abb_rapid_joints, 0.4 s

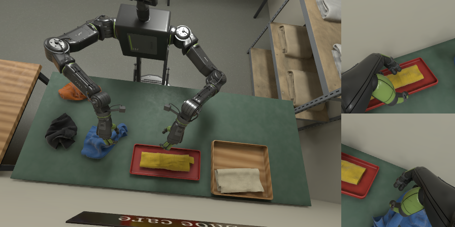R joints 112 25 -115 84 75 -50 81, 632 -67 148, 9 25 -96, 99 -12 6, 32, tips 15 25 124, 23 71 125, 7 71 125, -10 40 66, -21 39 59. L joints 80 45 -61 86 73 -65 47, 623 179 189, 6 -45 -89, -100 -1 -6, 51, tips 15 -14 124, 23 -80 125, 6 -80 125, -10 -41 66, -21 -39 59. Torso joints 379. Base. Camera 780 164 1005, -34 4 -94, -9 99 8
T_ROB_R: MoveAbsJ [112.3,24.7,-114.8,84.2,75.1,-49.7,81.5], vmax, fine, tool0;
T_ROB_R: g_MoveTo 31.6;
T_ROB_R: Set_thumb [15.2,24.6,124.0];
T_ROB_R: Set_index [23.5,71.2,125.2];
T_ROB_R: Set_middle [6.5,71.3,124.8];
T_ROB_R: Set_ring [-10.0,40.2,65.7];
T_ROB_R: Set_little [-21.1,39.0,59.3];
T_ROB_L: MoveAbsJ [80.3,44.7,-60.6,86.0,73.4,-64.7,46.7], vmax, fine, tool0;
T_ROB_L: g_MoveTo 51.2;
T_ROB_L: Set_thumb [15.0,-13.7,124.4];
T_ROB_L: Set_index [23.3,-79.9,125.4];
T_ROB_L: Set_middle [6.3,-80.0,125.3];
T_ROB_L: Set_ring [-9.6,-40.6,65.6];
T_ROB_L: Set_little [-21.5,-39.3,59.5];
Set_torso [378.5];
Set_base [0.0,0.0,0.0];

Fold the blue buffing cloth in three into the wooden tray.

T_ROB_R: MoveAbsJ [112.4,15.9,-119.6,84.7,70.9,-60.6,96.4], vmax, fine, tool0;
T_ROB_R: g_MoveTo 33.0;
T_ROB_R: Set_thumb [15.2,22.8,123.9];
T_ROB_R: Set_index [23.5,72.0,125.1];
T_ROB_R: Set_middle [6.5,70.5,125.8];
T_ROB_R: Set_ring [-9.8,40.2,66.6];
T_ROB_R: Set_little [-21.6,39.3,59.8];
T_ROB_L: MoveAbsJ [74.7,53.0,-54.9,93.2,82.8,-61.5,50.4], vmax, fine, tool0;
T_ROB_L: g_MoveTo 52.0;
T_ROB_L: Set_thumb [15.1,-13.1,124.4];
T_ROB_L: Set_index [23.3,-80.3,125.4];
T_ROB_L: Set_middle [6.3,-80.2,125.2];
T_ROB_L: Set_little [-21.8,-39.6,58.9];
Set_torso [377.5];
Set_base [-0.1,0.0,0.0];
